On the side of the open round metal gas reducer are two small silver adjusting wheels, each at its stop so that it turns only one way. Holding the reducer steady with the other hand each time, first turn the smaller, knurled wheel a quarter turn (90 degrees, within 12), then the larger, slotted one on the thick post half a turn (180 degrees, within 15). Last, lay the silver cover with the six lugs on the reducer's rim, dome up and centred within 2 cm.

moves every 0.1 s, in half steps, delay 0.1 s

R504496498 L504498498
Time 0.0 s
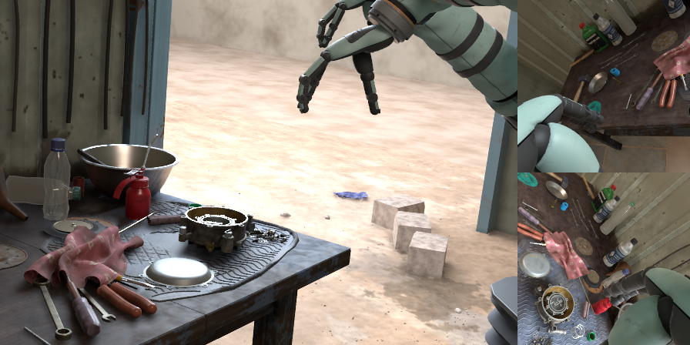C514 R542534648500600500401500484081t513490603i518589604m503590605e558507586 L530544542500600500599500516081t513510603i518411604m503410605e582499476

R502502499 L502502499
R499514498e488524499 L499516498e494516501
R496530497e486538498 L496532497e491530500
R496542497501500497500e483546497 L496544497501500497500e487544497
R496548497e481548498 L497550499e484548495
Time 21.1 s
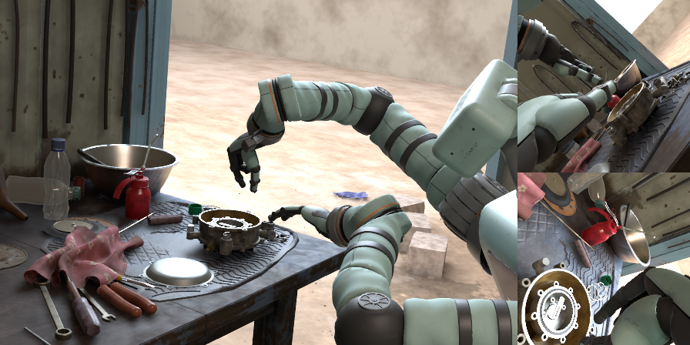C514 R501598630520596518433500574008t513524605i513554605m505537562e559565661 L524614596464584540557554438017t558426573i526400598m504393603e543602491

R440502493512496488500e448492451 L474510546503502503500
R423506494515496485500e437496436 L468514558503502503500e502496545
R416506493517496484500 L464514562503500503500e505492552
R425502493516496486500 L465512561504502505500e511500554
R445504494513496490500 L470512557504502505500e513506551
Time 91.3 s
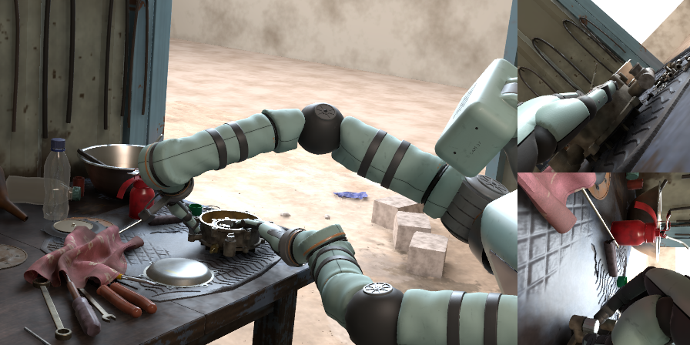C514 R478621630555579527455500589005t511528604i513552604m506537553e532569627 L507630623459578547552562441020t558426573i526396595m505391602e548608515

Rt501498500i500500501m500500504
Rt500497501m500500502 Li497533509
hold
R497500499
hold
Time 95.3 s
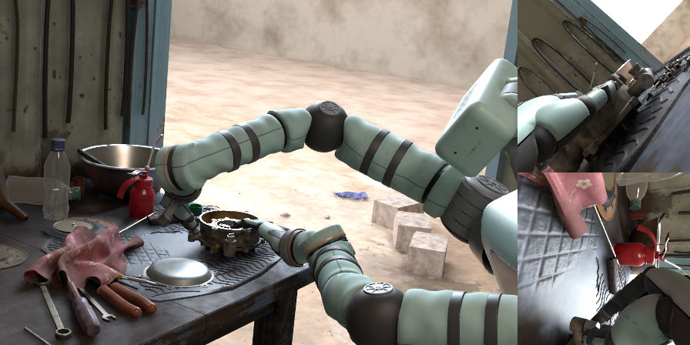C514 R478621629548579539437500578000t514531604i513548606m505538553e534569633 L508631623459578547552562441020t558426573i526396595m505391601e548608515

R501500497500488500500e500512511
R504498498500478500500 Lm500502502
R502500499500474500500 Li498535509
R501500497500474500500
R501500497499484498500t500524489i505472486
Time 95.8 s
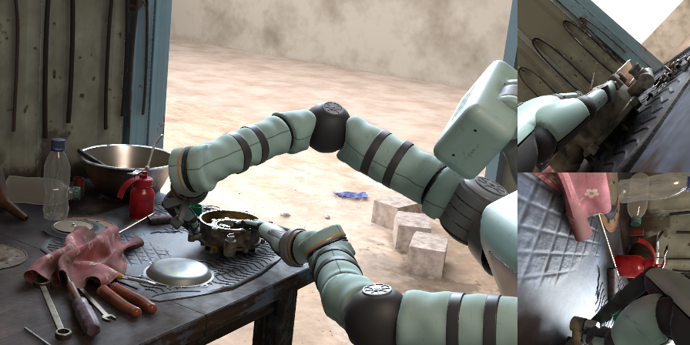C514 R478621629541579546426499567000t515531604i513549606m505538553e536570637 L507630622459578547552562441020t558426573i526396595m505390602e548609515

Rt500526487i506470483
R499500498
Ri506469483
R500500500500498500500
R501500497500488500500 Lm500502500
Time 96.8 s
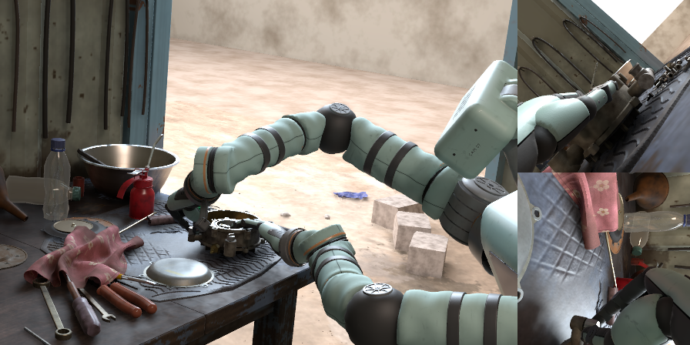C514 R478621629529579555412500547000t515532604i513549606m505538553e540572645 L507630623459578547552562442020t558426573i526397595m504391601e548609515

Lm500501501
hold
R499500498500498500500 Li498533509
R499500498500488500500
R501500497500478500500t498524488
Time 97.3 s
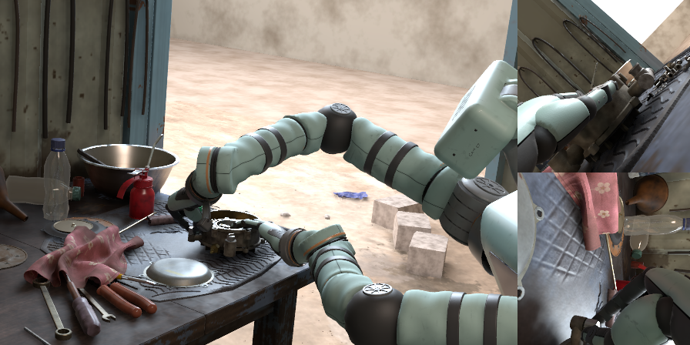C514 R478621629527579555410500544000t515532604i513549606m505538553e540572645 L507630623459578547552562441020t558426573i526396595m505391602e548609515

R503500497500472500500
R503500497500472500500
R501500497499484498500
R499500498499494498500
hold
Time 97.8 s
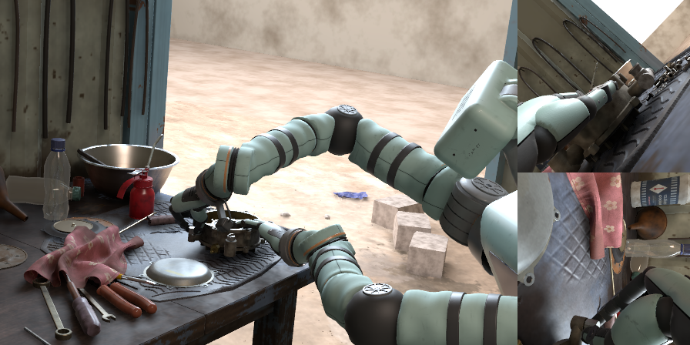C514 R478621629516579560404500527000t515532604i513549606m505538553e544574651 L507630623459578547552562442020t558426573i526396595m505391602e548609515

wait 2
Rt498513495i503483493
Rt499500500i500499500
Rt500499500i500501500
Rt500498500i500501500
Rt500498500i500501500
Rt501498500i500502500
Rt500495500i500505499m500499503 Li497533510
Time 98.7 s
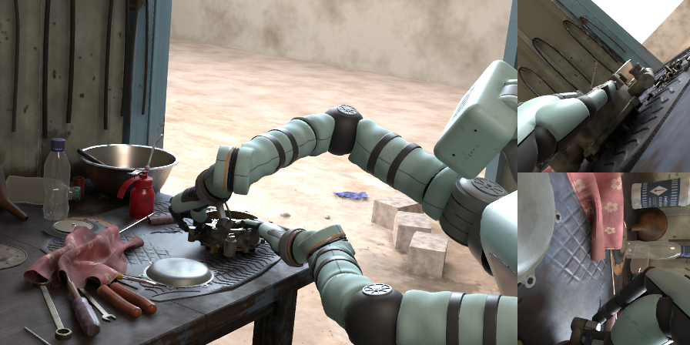C514 R478621629516579560403500526003t515529604i513552607m505538553e544574651 L507630622459578547552562442020t558426573i526396595m505391602e548609515

Rt499496500i500503498m500498504
Rt498497500i500501498m500499507
Rt497497501i500499500m500500505
Rt497496501i500499500
Rt497496501m500500502
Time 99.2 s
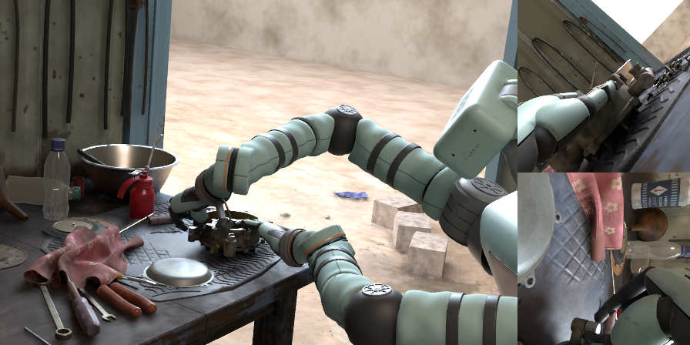C514 R478621629516579560403500526006t515527604i513555605m505536559e544574651 L507631622459578547552562441020t558426573i526396595m505390602e548609515

Rt497495501m500500502
Rt496495501
R503498501m500500502
Rt496494501
Rt495494501
Rt495493501
hold
Rt495492501 Li497534509
Rt495492501
R500498500500508500500t494491501
R499498498500522500500 Li496534509
R497498497500530500500
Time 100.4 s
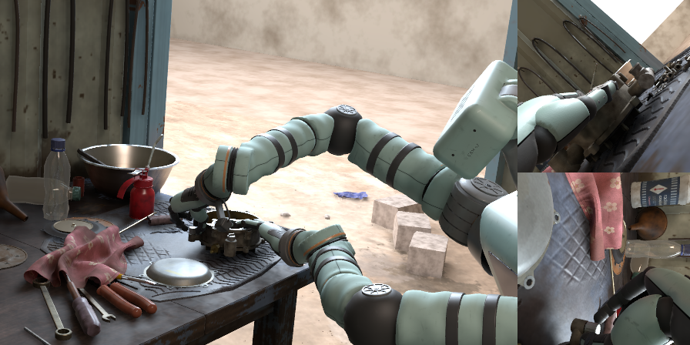C514 R478621628517579559404500527006t514527604i513554605m506536563e544574650 L507630623459578547552562441020t558426573i526396595m505390602e548609515

R497498497500534500500
R498498501500536500500t497493500
R496498502500536500500
R497498503500536500500
R497500503500536500500t499496500 Li497533509
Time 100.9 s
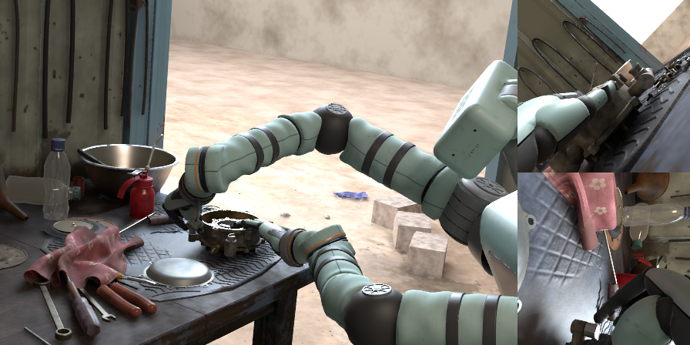C514 R478621628533579552416500554010t510523605i513554605m506536563e538572641 L508630623459578547552562441020t558426573i526396595m505391602e548609515

R497500503500534500500t500498500
R497498503500534500500t502503500
R497498503500534500500t503506500
R497500503500534500500t503506500
R500500504502536499500
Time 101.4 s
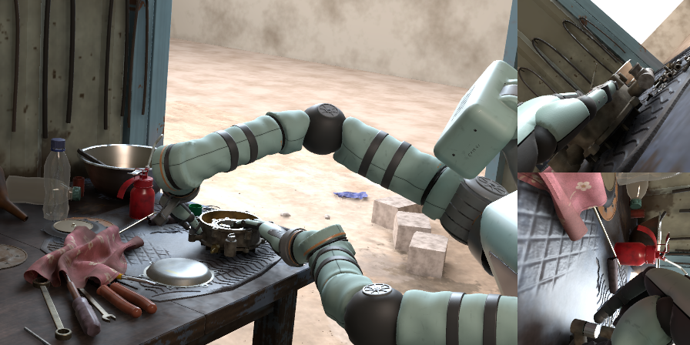C514 R477621629550579536441501581011t511521605i513554605m506536563e533570631 L508630623459578547552562441020t558426573i526396595m505391602e548609515

R503500507502536499500
R504500505500526500500
hold
R501498502501502502500 Lm500502500
hold
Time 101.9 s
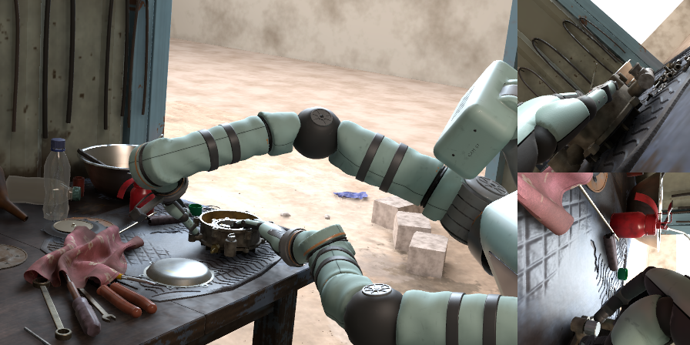C514 R478621629558579522464500593007t512525604i513554605m506536563e530570623 L508630623459578547552562441020t558426573i526396595m505391602e548609515

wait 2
Rt500502500i500498500 Li498533510m499501501
Rt500504500i500496500 Lm499500501
Rt500504500
Rt500505500i500496500 Li497533510
Rt500505500i500495500
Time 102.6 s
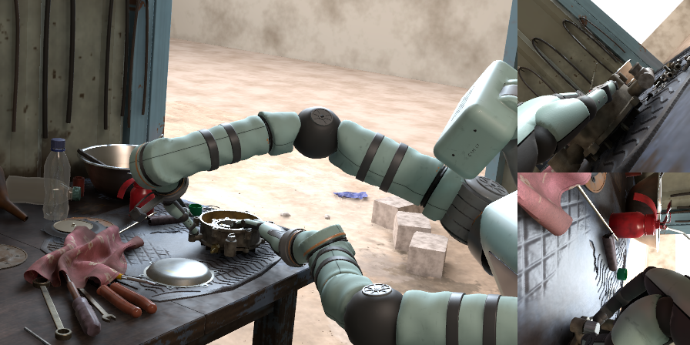C514 R478621629557579522464500593003t512528605i513551605m506536563e530570624 L508631622459578547552562441021t558426573i527396595m505390601e548609515

R502500499t501506498i501494498m500500499
Rt502516494i503485494m500500498 Lm500502501
Rt503524488i505476487m500500497
R500500500499498498500t503526487i505474486
R500498500499488498500t503526487i505474486m500500497
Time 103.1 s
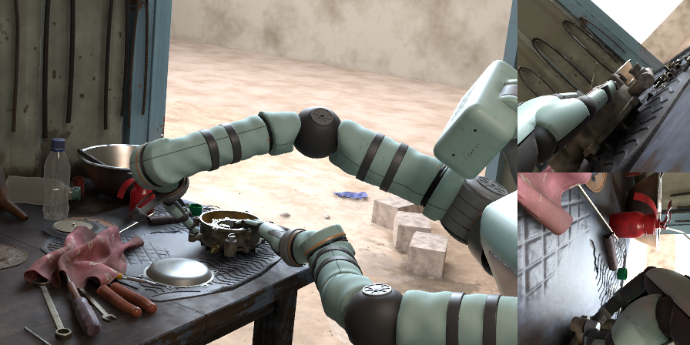C514 R478621629557579522464500593000t513531604i514549605m506536561e530570624 L508631622459578547552562441020t558426573i526396595m505390602e548609515

R501498497500478500500m500500497
R501498497500474500500i505475487 Li497534510
R501498497500472500500m500500497
R501498497500472500500
R501498497500474500500
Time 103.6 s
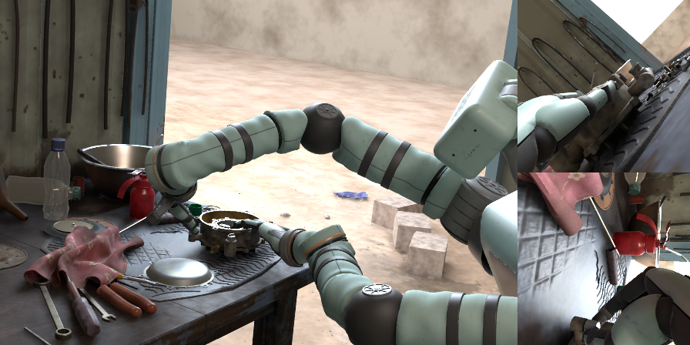C514 R478621629552579533447500585000t514531604i513549605m506536557e533569629 L508631622459578547552562441020t558426573i526396595m505390601e548609515

R501500497500484500500t501525488i505473486m500500498
R499500498
hold
Rm500501498 Li496534509
R497500499500498500500
R499500498500488500500
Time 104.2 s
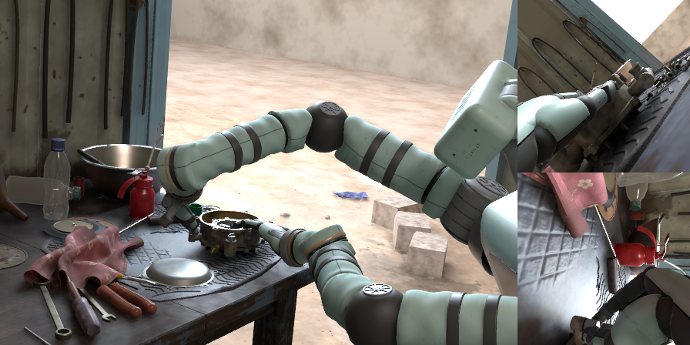C514 R478621629547579539437500577000t515532604i513550605m506537554e534569633 L508631622459578547552562441020t558426573i526396595m505391601e548609515

R501500497500478500500
R501500497500474500500e508516527 Le502496505
R501500497499472498500t499524489i505472485 Li497534509
R501500497499472498500
R501500497500474500500
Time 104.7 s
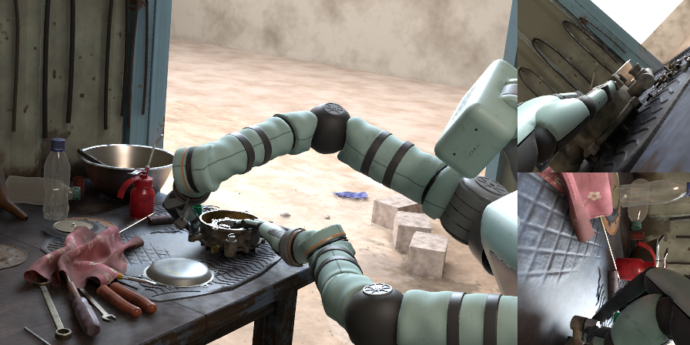C514 R478621629539579547423500564000t515532604i513550606m506538553e537571639 L508630623459578547552562441020t558426573i526396595m504391602e548609515

R501500497500484500500
hold
Li498533509
hold
R500500500500498500500
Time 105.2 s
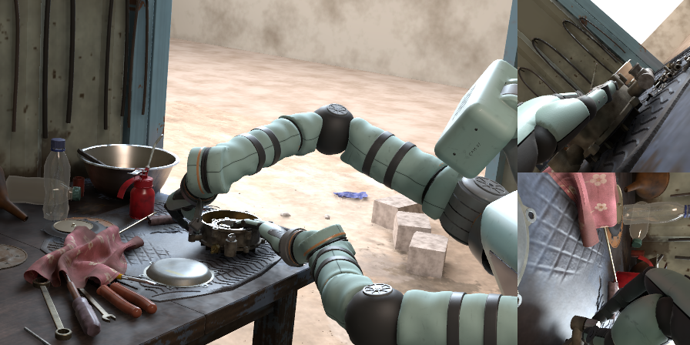C514 R478621629533579552416500554000t515532604i513550606m506538553e538572643 L508630623459578547552562441020t558426573i526396595m504391602e548609515

R499500498500488500500 Lm501501501
R501500497500478500500
R502500499499472498500
R501500497499472498500
R503500497500472500500
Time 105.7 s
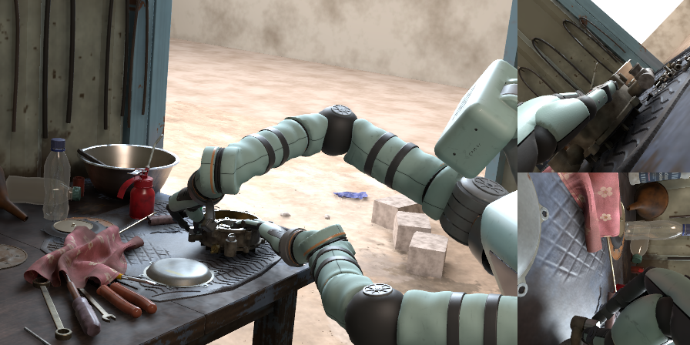C514 R479621629524579557408500539000t514532604i513550606m506538553e541573647 L508630623459578547552562441020t558426573i526396595m505391602e548609515

R504500498500474500500 Lm500501501
R501500497498484501500t498523489
Li497533510
Lm499502500
hold
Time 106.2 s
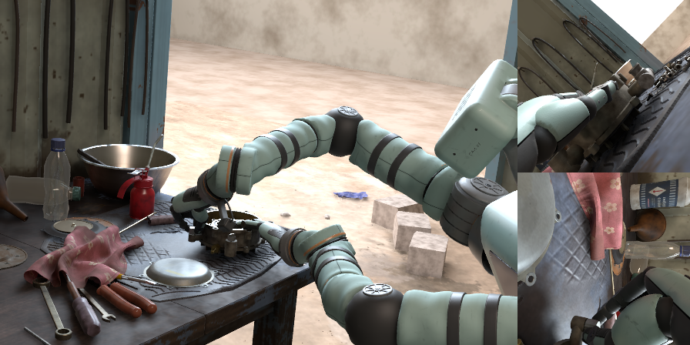C514 R479621629515579560403499525000t514532604i513550606m506538553e544575652 L508630623459578547552562441020t558426573i526396595m505390602e548609515

Rt499518493i504478490 Li497533510
Rt499506498i501492498
Rt500499500i500501500
Rt500499500i500501500
Rt500498500i500501500
Rt500498500i500502500 Lm499501501
Rt500497499i500502499
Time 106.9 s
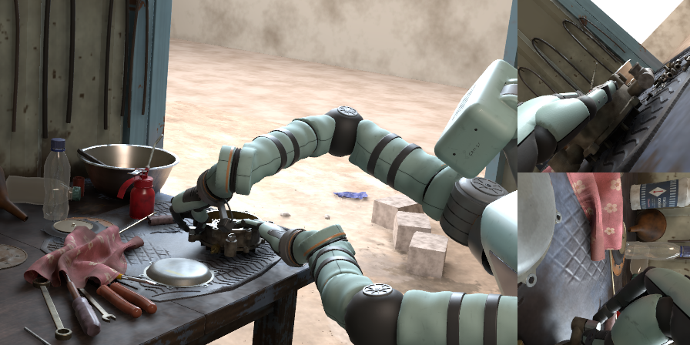C514 R479621628515579559403499525003t514529604i513553606m506538553e544575652 L508631623460578547552562441020t558426573i526396595m505391601e548609515

Ri500502499
Ri500501500 Lm500501501
Li497534510
Rt500498501
Ri500499500
Rt500497501
Rt500497501
Li497534509
hold
R500498500
Rt499497501
Rt499497501
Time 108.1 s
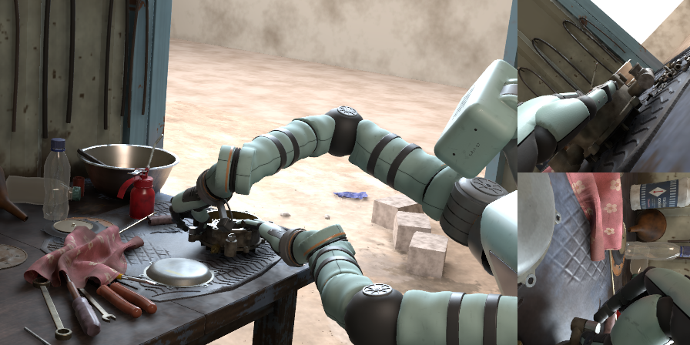C514 R478621628515579559403500525006t515527604i513554606m506538553e544574652 L508630623459578547552562441020t558426573i526396595m505391602e548609515

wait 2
R499498498500514500500 Lm499502500
R497498497500528500500
R494498496502532499500
R495498498500532500500t499499500m500500502 Li497533509m500501500
R496500502500534500500t499500500m500499504
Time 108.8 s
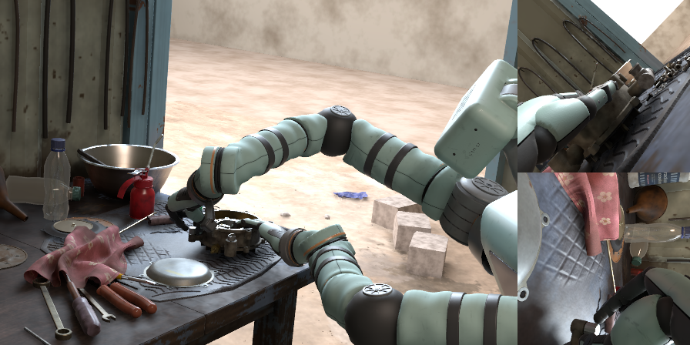C514 R478621628527579555410500544008t514525605i513554606m506538553e541574646 L508630623459578547552562441020t558426573i526396595m504391601e548609515

R496498502500534500500 Lm500500501
R496498502500534500500m500499506
R497500503500534500500m500500504
R497500503500534500500m499501503
R497498503500532500500m499501503
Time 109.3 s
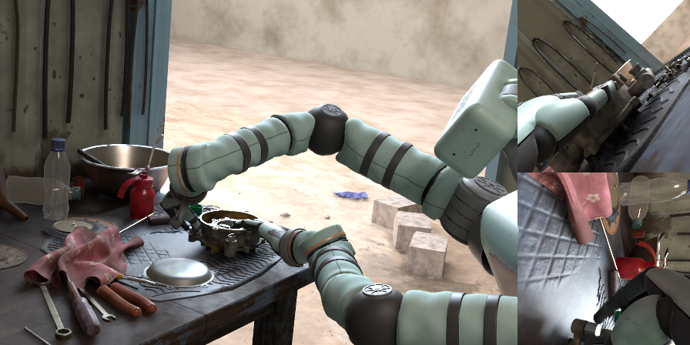C514 R478621628543579543429500571007t513525605i513554606m506536559e535571637 L508630623459578547552562441020t558426573i526396595m505390602e548609515

R497498503500532500500
R498500505500534500500m500500502
R501500506500534500500
R504500505500530500500
R503500503500518500500 Li498532510
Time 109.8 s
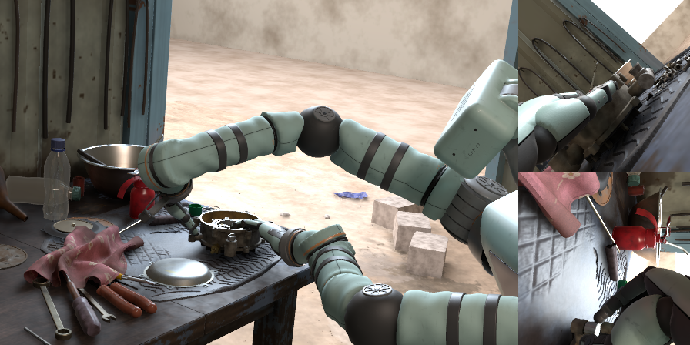C514 R478621629555579527455500589008t513525605i513554606m505537562e532570627 L508630623459578547552562441020t558426573i526396595m505390602e548609515

hold
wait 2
Rt499503500i500496500 Li497533510
Rt500505500i501493500
Rt500505500
Rt500505500i500497499 Lm500502500
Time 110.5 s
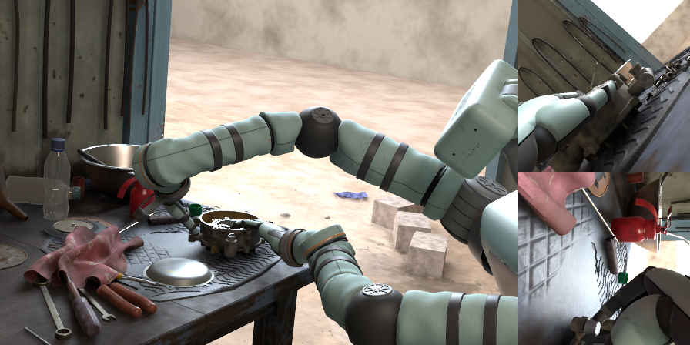C514 R478621629556579525460500591006t513526605i513553606m505537562e531570625 L508631622459578547552562441021t558426573i527396595m505390602e548609515

Rt500501500i500495499
Rt501511496i502486495m500500499
Rt502521491i504476490m500500497 Li497534510
Rt503527486i506471484 Lm500501501
Rt503526487m500500497
Rt503526487i505471484m500500497
hold
Ri506472485m500500497 Li496534510
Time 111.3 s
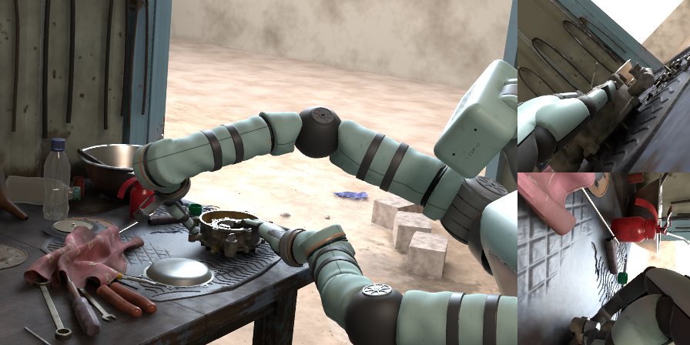C514 R478621629556579525460500591000t513530604i514548606m505537558e531570625 L507631622459578547552562441020t558426573i527396595m505391601e548609515

hold
hold
R502498499500490500500m500500498
R501498497500478500500 Li497534509m499501501
R501498497500472500500
R503498497500474500500m500501498
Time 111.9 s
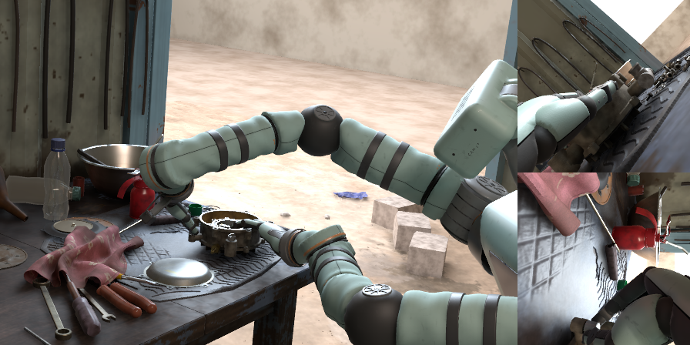C514 R478621629553579531450500586000t513531604i513548606m505537554e532570628 L508631623459578547552562441020t558426573i526396595m504391601e548609515

R501498497500484500500 Lm500501501
hold
hold
R501500497500488500500
R501500497500478500500
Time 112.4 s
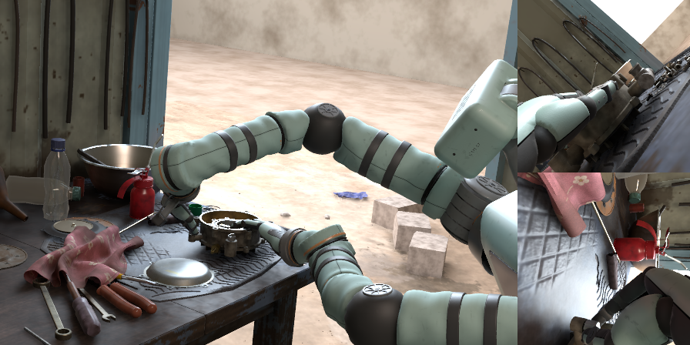C514 R478621629550579536441500581000t514531604i513549606m505538553e533570632 L508630623459578547552562441020t558426573i526397595m504390602e548609515

R502498499499474498500
R502498499499474498500 Li497533509
R501500497500484500500
Rt499524488i506470484
R499500498500498500500
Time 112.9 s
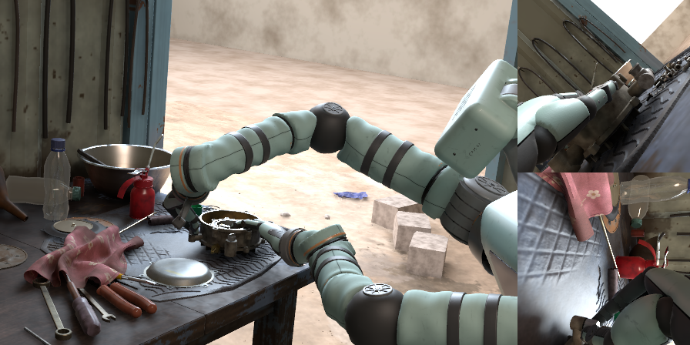C514 R478621629541579545426500568000t516532604i513549606m505538553e536571638 L508630623459578547552562441020t558426573i526397595m504391602e548609515

hold
Lm501501500
R498500501500498500500
R499500498500488500500t497523489
R501500497500478500500
R501500497500474500500
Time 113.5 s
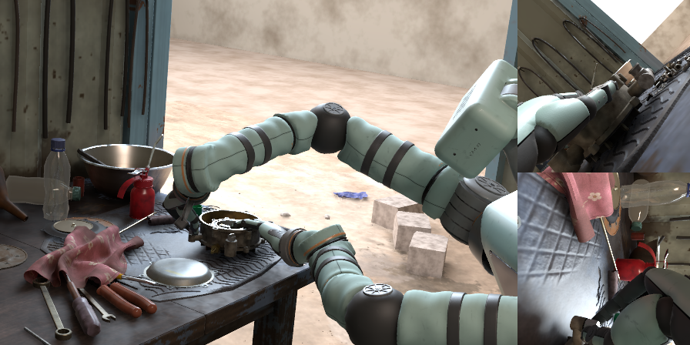C514 R478621629540579546425500566000t516532603i513549606m505538553e537571639 L508630623459578547552562441020t558426573i526396595m505391602e548609515

R501500497500474500500
R501498497500484500500 Li498532510
Lm500501501
hold
hold
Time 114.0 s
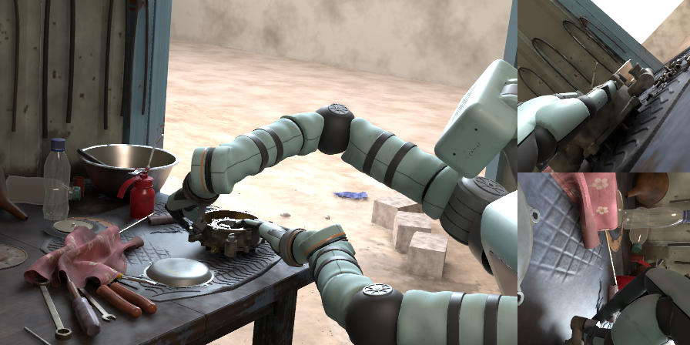C514 R478621629531579553414500551000t515532604i513550606m505538553e539572644 L508631623459578547552562441020t558426573i526396595m505391602e548609515

R502500499500484500500 Li497533510m499501501
R502500499499470498500
R504500498499466498500t497523489i506469483
R504498498500468500500
R502498499500480500500 Li497534510
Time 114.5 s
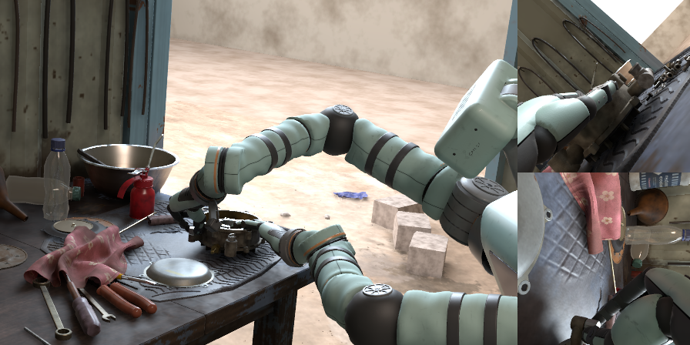C514 R479621628522579558406500535000t515532604i513550606m505538553e542574649 L508631622459578547552562441021t558426573i526396595m505390602e548609515

Lm500502500
hold
hold
R499500498500498500500
R499500498500496500500
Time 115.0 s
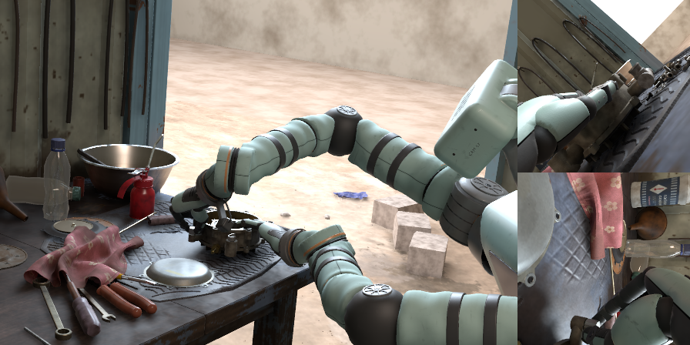C514 R479621629516579559404500527000t515532604i513550606m505538553e544574651 L507631623459578547552562441020t558426573i526396595m505391601e548609515

R502500499500494500500
R502500499500494500500 Li497534509
hold
hold
Rt498517493i505475488 Lm499500501
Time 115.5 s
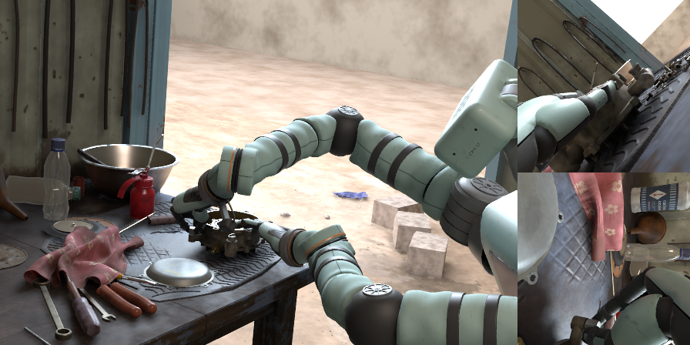C514 R479621629514579560403500523000t515532604i513550606m505538553e545574652 L508630623459578547552562441020t558426573i526396595m505391602e548609515

Rt499506498i502491497
Rt500499500i500501500
Rt500499500i500501500
Rt500498500i500501500
Rt500497500i500501499
Rt500496500i500503499 Lm500501500
Rt500495500
R500498500
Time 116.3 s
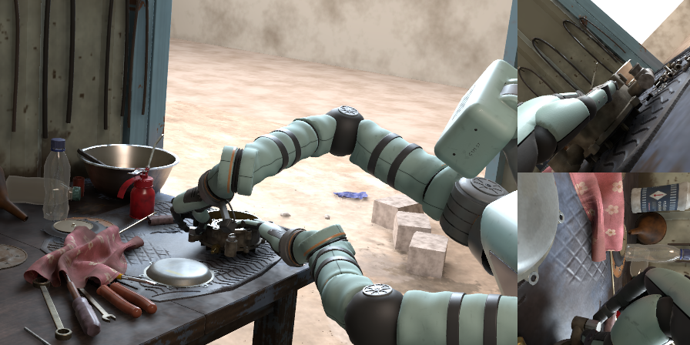C514 R479621628514579560403500523004t515529603i513553606m505538553e545574652 L508630623459578547552562441020t558426573i526396595m504390602e548609515

Rt499495500
Lm500501501
Rt498495501
Lm501501501
hold
Rt498495501
Rt498494501 Lm500501500
R499498498
Li497533510
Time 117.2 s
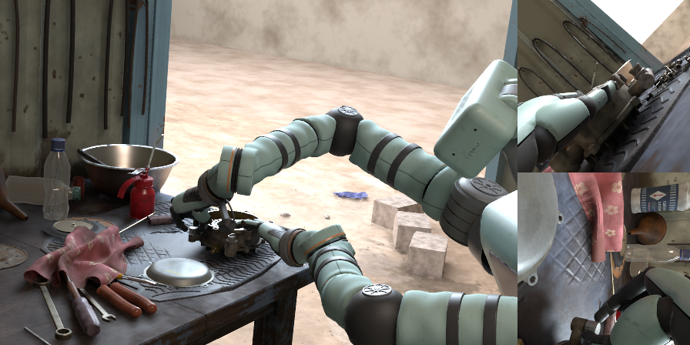C514 R478621628514579560403500523007t515527603i513556606m505538553e545574652 L507630623459578547552562441020t558426573i526397595m505391602e548609515

hold
Rt498495501
hold
R502498499
R503496497
R500492491t498496501
R500486485
R502482480499504498500t498498501
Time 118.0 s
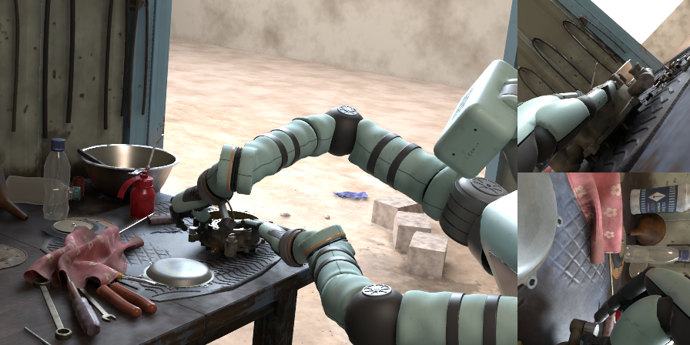C514 R478620627514579560403500523010t514525603i513556606m505538553e544574651 L508631623459578547552562441020t558426573i526396595m505391601e548609515

R507480475499516498500t499501501m500500502 Lm499500501
R509478472500526500500t500503500i500499500m500500503 Li496534509
R513476470502532499500m500499506
R516478471502534499500i500498500m500497505
R519482474502534499500m500499505 Lm500502500
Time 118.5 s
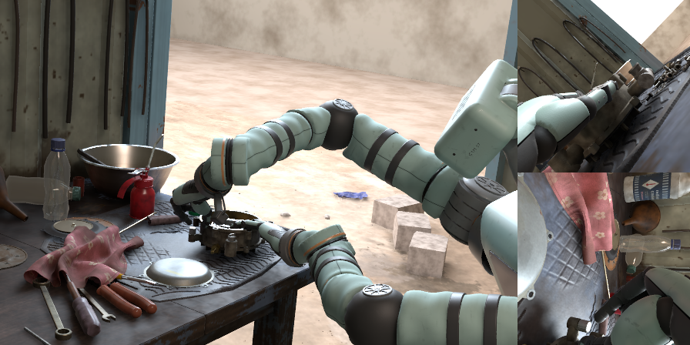C514 R480615621523579557407500536010t513524604i513555606m505538555e540569643 L508631623459578547552562441021t558426573i526396595m504390602e548609515

R523488479501536497500m500500504
R527494486501536497500
R529500492502534499500
R528502494502534499500m500500501
R526504495502530499500m500500501 Li497533509
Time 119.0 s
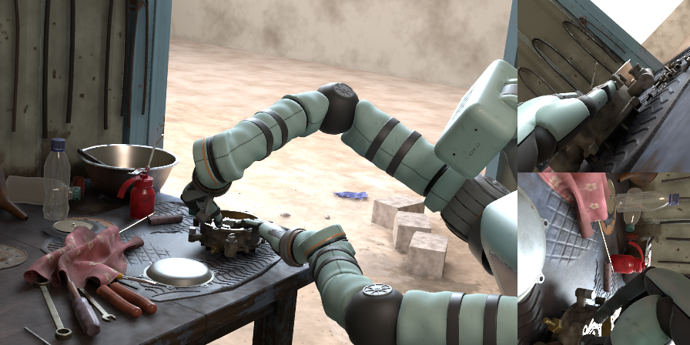C514 R487612615541577548424500565007t513525604i513554606m505537561e538560631 L508630623459578547552562441020t558426573i526396595m504391601e548609515

R522508499502522499500
R516512502499512498500
R510512502499506498500 Li498533509
R506508504 Lm501500501
hold
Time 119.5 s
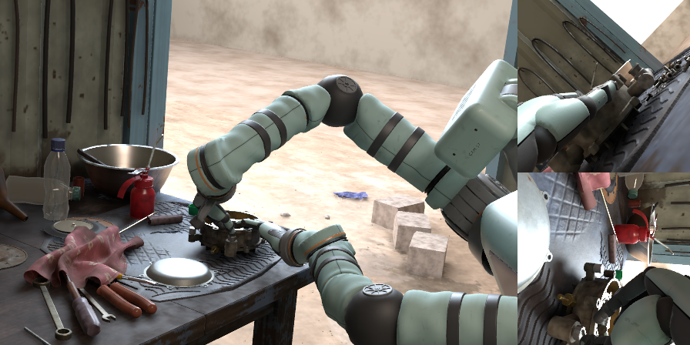C514 R494615614551577539439500579007t513525604i513554606m505537562e538556627 L508630623459578547552562441020t558426573i526396595m504391601e548609515

hold
hold
R501502502499496503500
R504506505496494506500
R510510507494492507500 Lm499501500
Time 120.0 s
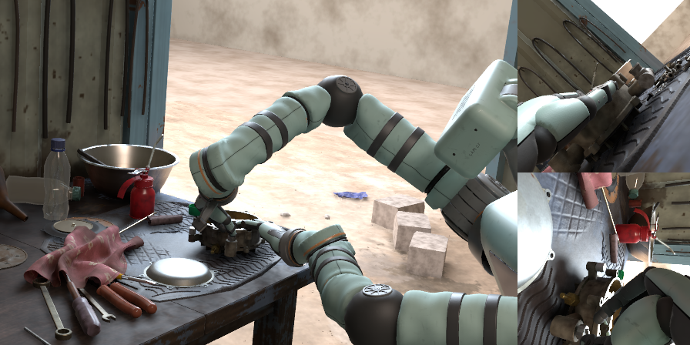C514 R494616615549578539438500578007t513525604i513554606m505537562e538556628 L507630622459578547552562441020t558426573i526396595m505390602e548609515

R510510509492490508500
R510510507493490505500 Lm499501500
R507508506495494504500
R504506505 Lm500501500
hold
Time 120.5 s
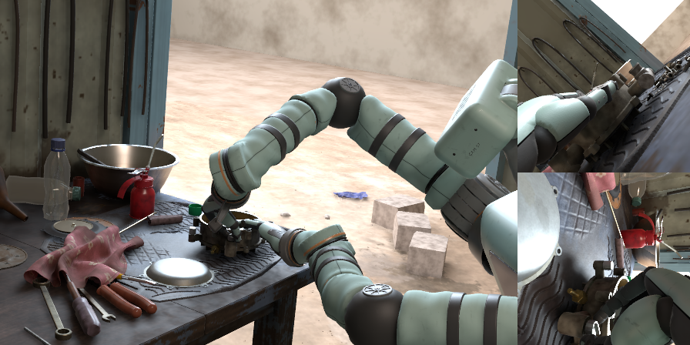C514 R496619617542582539432500574007t513525604i513554606m505537562e541558636 L508630622459578547552562441020t558426573i526396595m505391602e548609515

Li497533510
R500500500
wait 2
Rt500501501i500499500
Rt500503501 Li496533510
Rt500504500
Rt500506500
Rt499502499i500497499 Lm500501501
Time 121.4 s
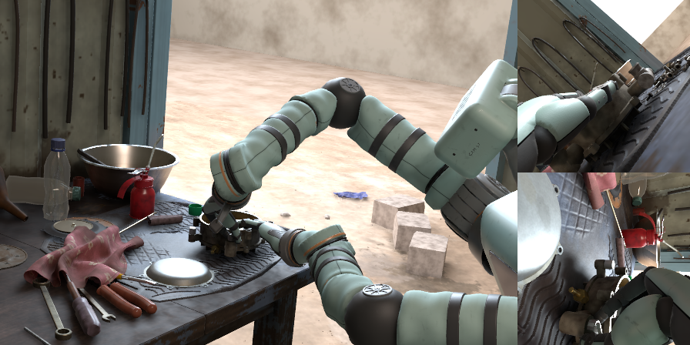C514 R497619617542582538433500574005t513527605i513554606m505537562e541559636 L508631622460578547552562441020t558426573i526396595m505391601e548609515

Rt500507498i501491498m500500499 Li497534510
Rt500507497i501491497m500500497
Rt501509497i502490497
Rt501509497i502490497m500500497
Rt501510497i502490497m500500497
Rt501511496i501489496 Li497534509
Rt501512496i502488496m500500497
Rt501513495i502487495
R500500500500498500500t501512496i502488496m500500497
R500500500500490500500
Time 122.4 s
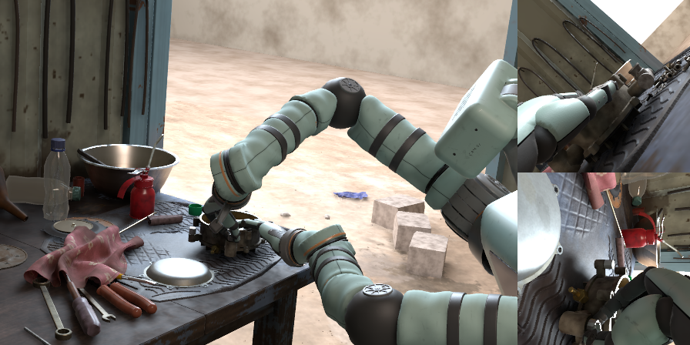C514 R497619617542582539433500574001t513530604i513551605m506537556e541559636 L508630623459578547552562441020t558426573i526396595m505391602e548609515

R502500499499480498500m500500498
R502500499499476498500t502515495i503485495m500501498
R501500497500476500500t502517493i503482493
R499500498500484500500t501514495i503484494 Li498534509
Rt501516494i503482493
